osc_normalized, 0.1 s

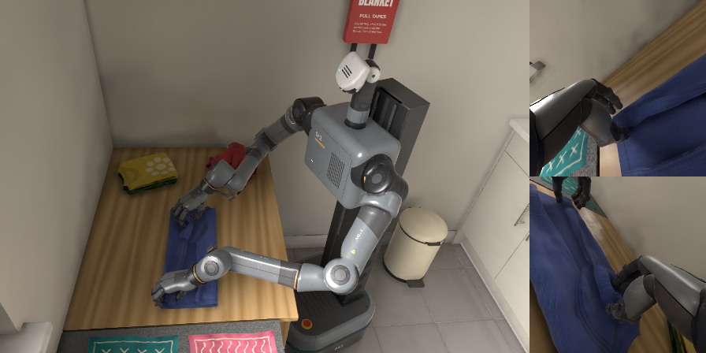R 552 -191 41, 18 -7 -98, 98 14 17, 38, tips 17 19 123, 26 74 124, 6 74 124, -15 73 121. L 708 79 32, 19 -8 -98, -92 35 -20, 38, tips 17 -19 123, 26 -74 124, 6 -74 125, -15 -73 121. Base. Camera 861 822 1156, -39 -65 -65, -88 46 8

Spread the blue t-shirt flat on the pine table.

[0.002, -0.002, 0.002, 0.017, 0.052, 0.000, 0.24, 0.000, 0.000, 0.000, 0.000, 0.000, 0.000, 0.000, 0.000, 0.000, 0.000, 0.000, 0.000, -0.003, 0.001, -0.003, 0.022, 0.055, 0.000, 0.24, 0.000, 0.000, 0.000, 0.000, 0.000, 0.000, 0.000, 0.000, 0.000, 0.000, 0.000, 0.000, 0.000, 0.000, 0.000]
